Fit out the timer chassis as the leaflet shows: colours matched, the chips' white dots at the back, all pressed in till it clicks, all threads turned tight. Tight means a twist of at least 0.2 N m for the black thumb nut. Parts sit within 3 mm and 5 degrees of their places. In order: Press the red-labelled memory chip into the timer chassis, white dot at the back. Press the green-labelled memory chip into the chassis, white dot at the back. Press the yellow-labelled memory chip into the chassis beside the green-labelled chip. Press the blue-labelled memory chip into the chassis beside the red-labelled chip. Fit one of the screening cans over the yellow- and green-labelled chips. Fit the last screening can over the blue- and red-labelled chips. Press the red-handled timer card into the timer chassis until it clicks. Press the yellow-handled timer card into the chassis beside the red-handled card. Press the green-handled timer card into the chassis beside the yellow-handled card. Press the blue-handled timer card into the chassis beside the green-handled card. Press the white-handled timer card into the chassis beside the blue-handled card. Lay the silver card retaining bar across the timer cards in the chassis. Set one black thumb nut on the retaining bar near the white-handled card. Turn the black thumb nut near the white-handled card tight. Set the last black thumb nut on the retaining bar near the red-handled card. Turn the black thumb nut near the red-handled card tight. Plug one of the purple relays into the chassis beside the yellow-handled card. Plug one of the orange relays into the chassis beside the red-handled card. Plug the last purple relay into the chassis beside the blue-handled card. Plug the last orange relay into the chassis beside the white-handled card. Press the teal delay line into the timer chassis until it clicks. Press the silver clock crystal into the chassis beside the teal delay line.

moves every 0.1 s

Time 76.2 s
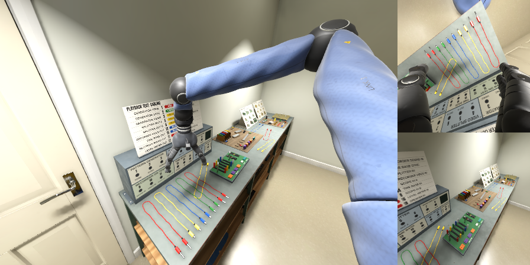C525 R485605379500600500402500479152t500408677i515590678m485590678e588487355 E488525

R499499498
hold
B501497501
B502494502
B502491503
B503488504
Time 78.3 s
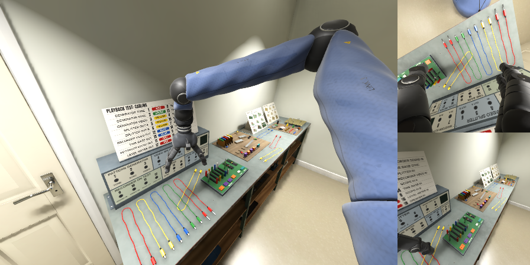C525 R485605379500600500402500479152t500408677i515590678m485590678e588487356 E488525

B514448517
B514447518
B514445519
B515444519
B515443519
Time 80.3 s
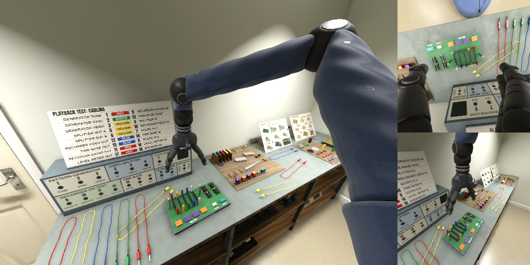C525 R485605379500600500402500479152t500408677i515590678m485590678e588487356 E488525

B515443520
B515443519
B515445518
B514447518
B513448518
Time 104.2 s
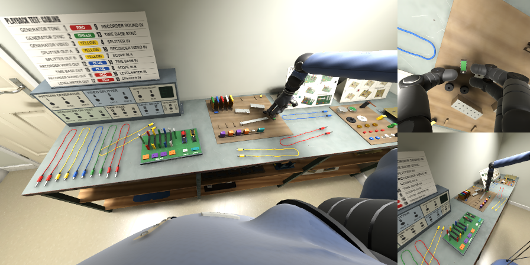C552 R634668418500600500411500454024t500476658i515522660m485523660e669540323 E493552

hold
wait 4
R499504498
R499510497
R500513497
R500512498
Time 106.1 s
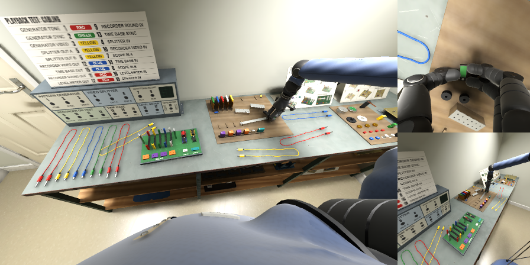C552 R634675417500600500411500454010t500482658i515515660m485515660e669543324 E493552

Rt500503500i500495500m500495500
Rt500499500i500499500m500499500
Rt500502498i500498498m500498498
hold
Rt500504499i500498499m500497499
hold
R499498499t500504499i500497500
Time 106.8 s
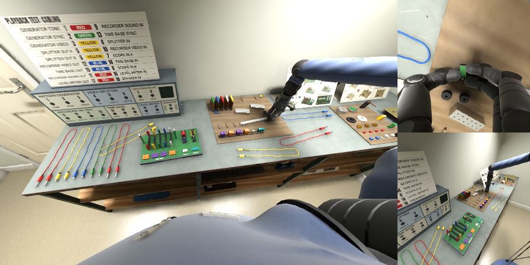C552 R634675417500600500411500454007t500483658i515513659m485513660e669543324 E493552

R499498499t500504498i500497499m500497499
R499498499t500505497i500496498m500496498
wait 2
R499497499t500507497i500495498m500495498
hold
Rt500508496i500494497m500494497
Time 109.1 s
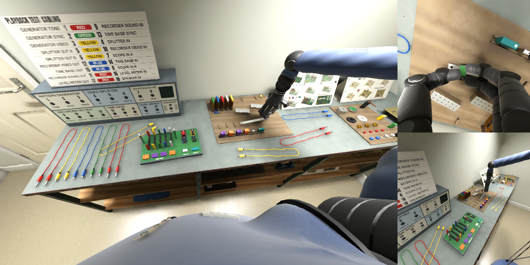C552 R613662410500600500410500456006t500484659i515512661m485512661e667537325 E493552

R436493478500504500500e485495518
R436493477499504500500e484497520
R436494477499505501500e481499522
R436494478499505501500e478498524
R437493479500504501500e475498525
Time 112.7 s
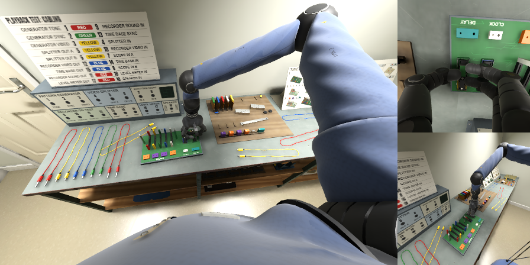C552 R492665370501600500402501482006t500484659i515512661m485512661e590534376 E493552

R500506498500499499500
R500506498
R499505498
R499505499
R499505499
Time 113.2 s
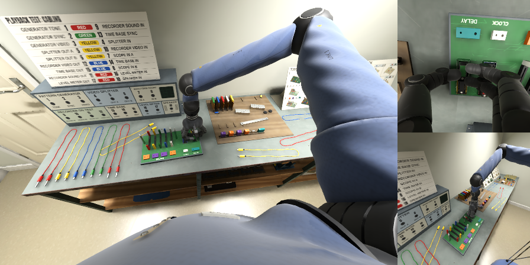C552 R492668370501600500402501481006t500483659i515512661m485512661e588536376 E493552

R500505499
R500507499
R500510499e498506501
R500512499
R500512499
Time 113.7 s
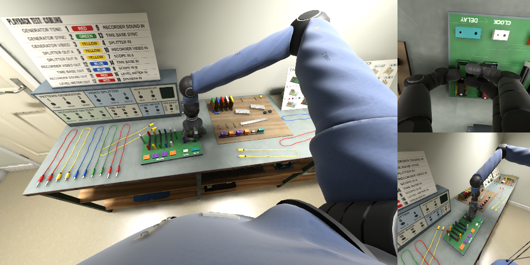C552 R492671370501600500402501481007t500483658i515512660m485512660e588537377 E493552

R500511499
R500511499
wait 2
R500506499t500508497i500494498m500494498
R500502499t500500501i500499500m500499500
R500501499t500498500i500501500m500501500
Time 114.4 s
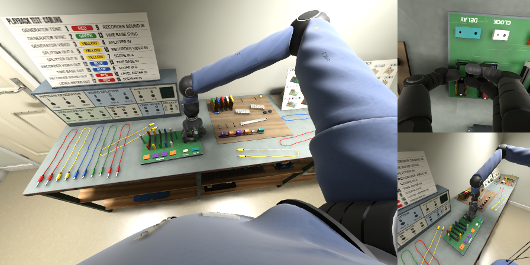C552 R492670370501600500402501481007t500482658i515512659m485512659e588537377 E493552

R500499499t500497500i500503500m500503500
R500498499t500495500i500505500m500505500
R500496499i500507500m500508500
R500490499t500499501i500506501m500506501
R501484500t500499501i500505501m500505501
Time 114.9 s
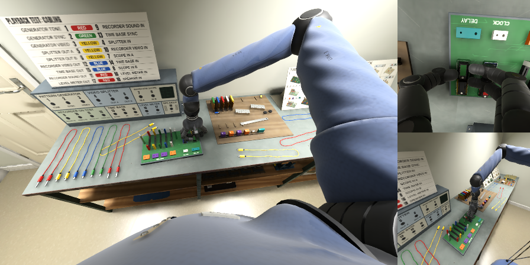C552 R493668370501600500402501481019t500478659i515519660m485520660e588536376 E493552

R506476504t500497501i500506501m500505501
R512470509t500497500e519480492
R523471517500501500500e529481489
R534476526500502500500i500501500e539486486
R544485534500504500500e546490483
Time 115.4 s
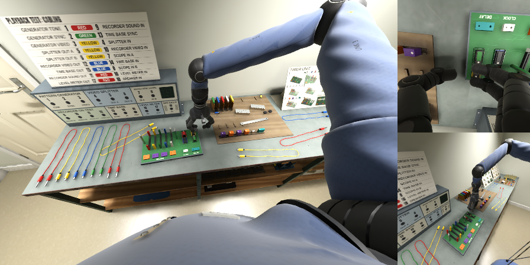C552 R504655379501600500402501483027t500475659i515524660m485524660e600527372 E493552

R550493537500505500500e545497482
R552497539500505500500e544501482
R552499540500505500500e539503483
R552501540500505500500e536504483
R551501539501505500500e532505484
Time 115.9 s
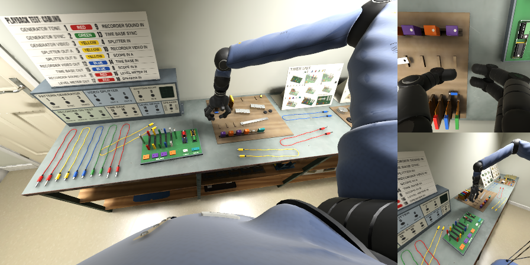C552 R532655400500600499400500492027t500474659i515524660m485524660e622526362 E493552

R552500540501506500500e528504485
R552499540501506499500
R552500540501505499500
R551500539501505500500
R552500539501506500500e512505493
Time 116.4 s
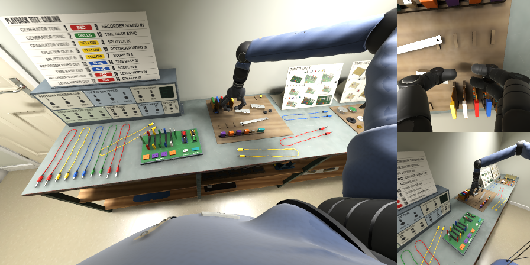C552 R559656421499600499400499502027t500474659i515524660m485524660e634529355 E493552

R551500539501506499500e508503495
R551499539501505499500e504504498
R552500540501505499500e502507500
R552500540501505499500e498507503
R551500539501505499500e495508505
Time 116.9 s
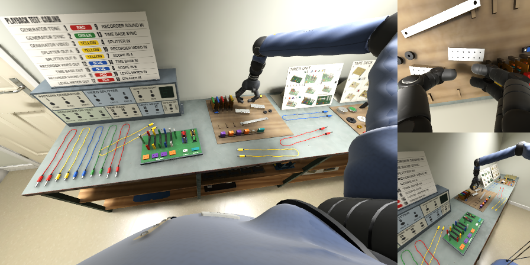C552 R586656442499600499401499511027t500474659i515524660m485524660e637530353 E493552

R551499540501505499500e491510508
R551500539501506499500e486510511
R551500539501506499500
R549500539501505499500
R545502536501503499500
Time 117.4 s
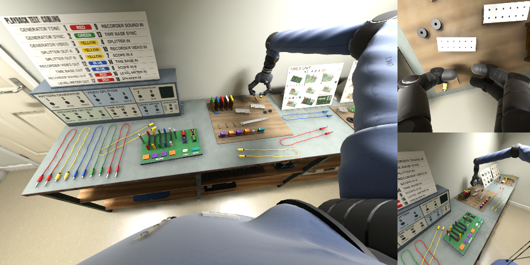C552 R611657461499600499402499520027t500474659i515524660m485524660e630534358 E493552

R541505532501503499500
R534508527
R527511521
R517515514e468535518
R510516508e474533513
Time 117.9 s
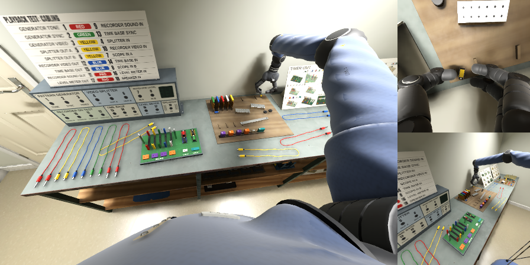C552 R629662475499600499403499523027t500474659i515524660m485524660e615545367 E493552

R504514503e481526510
R500508500e486518507
R498504497501500499500e490514505
R498502497
R499500497
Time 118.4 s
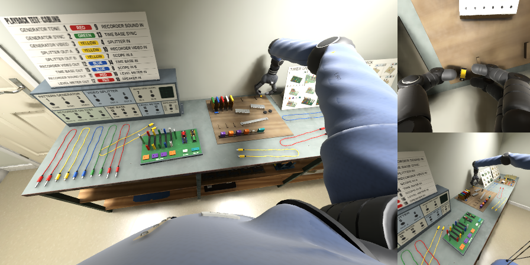C552 R630668476500600500403500522027t500474659i515524660m485524660e613551368 E493552

hold
hold
R499498498
hold
hold
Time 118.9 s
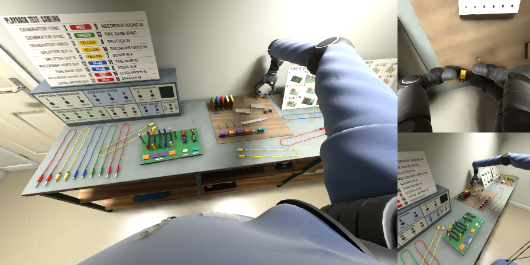C552 R630668476500600500403500522027t500474659i515524660m485524660e613552368 E493552

hold
hold
R499498496
R499498495
R499498495
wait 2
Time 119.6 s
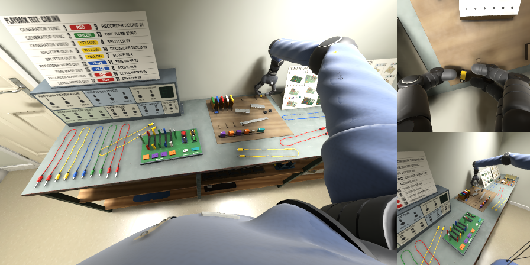C552 R630668475500600500403500523027t500474659i515524660m485524660e614551368 E493552

hold
R500499502501500500500
R502501507503500500500
R502505510504500500500
R503509509503501500500
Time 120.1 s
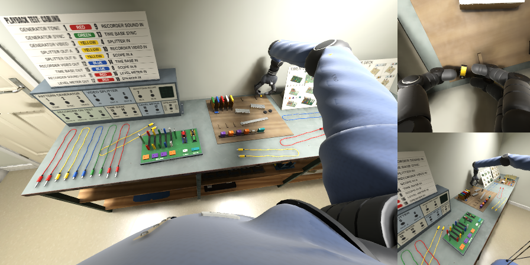C552 R631670479499600503403499522027t500474659i515524660m485524660e612554369 E493552

R501512505503500500500
R499512500504500500500
R500507496
R500504496
hold
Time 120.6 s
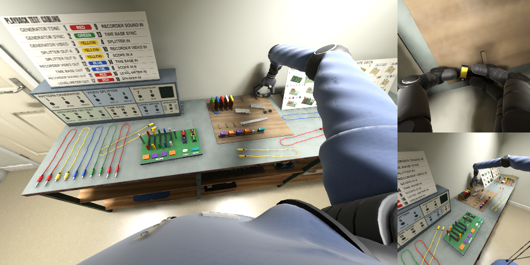C552 R631675481499600507403498523027t500474659i515524660m485524660e614557368 E493552

R498500498
hold
Rt500506500i500495500m500495500
hold
Ri500495500m500495500
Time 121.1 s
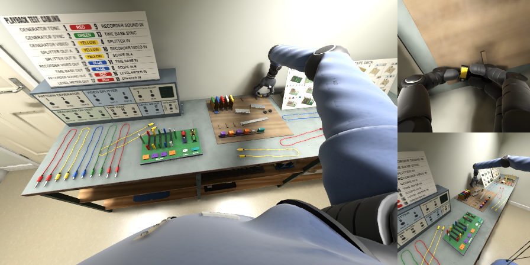C552 R631676481499600507403498523020t500479659i515521660m485521660e614557368 E493552

Rt500503500i500495500m500495500
Ri500495500m500495500
Rt500503500i500495500m500495500
Rt500504500i500495500m500495500
Rt500504500i500495500m500495500
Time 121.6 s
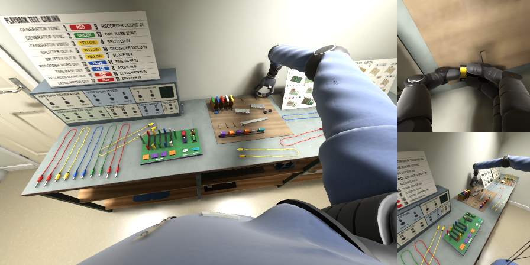C552 R631675481499600507403498523008t500483659i515514661m485513661e614557368 E493552

Rt500499500i500500499m500498500
Rt500502498i500497498m500497498
Rt500503497m500498498
Rt500504498i500497499m500497498
R499498497
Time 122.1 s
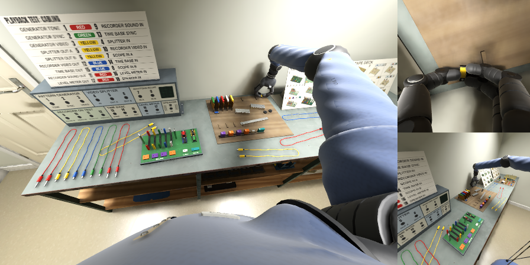C552 R631675481499600507403498523007t500483659i515513660m485512660e614557368 E493552

Rt500504498i500497499m500496498
R499497497t500505498i500496499
hold
hold
Rt500506497i500495498m500495498
Rt500507496m500494497
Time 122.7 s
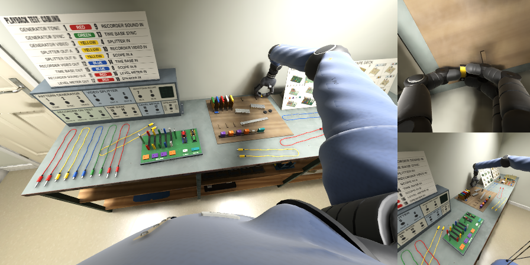C552 R631675481499600507403498523007t500483659i515513660m485512660e614557368 E493552

hold
R499498496t500508495i500494497m500493496
hold
R499498497
Rt500509495i500493497m500492496
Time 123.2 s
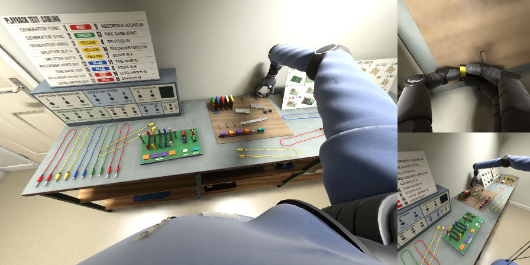C552 R631675481499600507403498523007t500483659i515512660m485512660e614557368 E493552

hold
Rt500510494i500492496m500491495
hold
R499495497t500511494m500490495
R499489497t500512493i500491495
R496479495
